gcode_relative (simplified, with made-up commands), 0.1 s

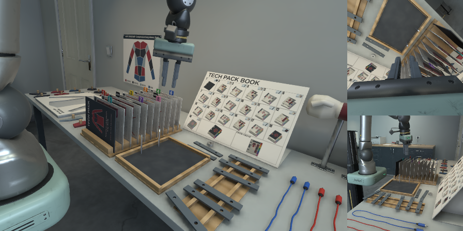R 436 -90 253, 3 12 -99, -64 77 7, 19. Camera 12 -493 349, 71 62 -33, 68 -73 8

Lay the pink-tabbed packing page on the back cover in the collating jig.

G91 G1 X9.3 Y27.8 Z-6.7 A1.0 B-0.8 C7.0 S19.0
